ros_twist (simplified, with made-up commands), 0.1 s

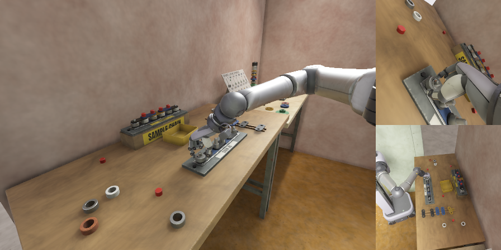R 465 -206 35, 0 0 -100, 100 1 0, 17, tips 13 18 104, 13 59 105, 5 38 53, -8 36 47. Base. Camera 288 235 340, 40 -83 -38, -91 -41 -6

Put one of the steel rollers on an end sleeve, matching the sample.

twist: {linear: {x: 0.008, y: -0.002, z: 0.013}, angular: {x: 0.00, y: 0.00, z: 0.00}}
gripper: {position: 0.019}
thumb: {thumb_x: -0.011, thumb_y: -0.092, thumb_z: 0.010}
index: {index_x: -0.002, index_y: 0.082, index_z: 0.010}
middle: {middle_x: 0.000, middle_y: 0.000, middle_z: 0.000}
ring: {ring_x: 0.000, ring_y: 0.000, ring_z: 0.000}
cmd_vel: {linear: {x: 0.000, y: 0.000}, angular: {z: 0.00}}
